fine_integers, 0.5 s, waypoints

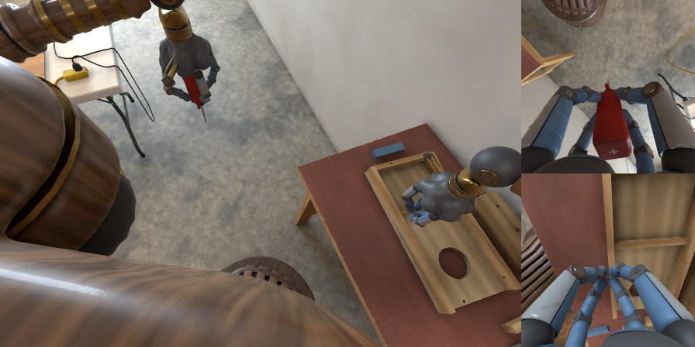R 494 -305 160, 0 -1 -100, -15 -99 1, 11, tips 0 -15 179, 16 0 179, 0 15 179, -16 0 179. L 509 416 333, 2 3 -100, -85 53 0, 47, tips 0 32 178, 27 -5 176, -8 -35 178, -40 5 179. Base. Camera 94 28 877, 41 18 -90, 41 -91 0
49389,-30544,15964,31267,-2436,22,1119,0,-1546,17906,1571,-27,17913,17,1533,17887,-1574,24,17885,50895,41605,33330,-15105,27208,200,4682,0,3173,17772,2696,-514,17643,-824,-3469,17785,-4011,472,17865,0,0,0

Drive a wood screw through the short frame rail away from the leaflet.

49376,-30615,15859,31284,-2441,29,1082,0,-1533,17838,1539,-41,17824,20,1495,17823,-1581,41,17913,50883,41495,33447,-15094,27196,223,3108,0,867,16568,200,495,16148,-1420,-64,15888,592,-522,14867,-1197,-3581,-1311
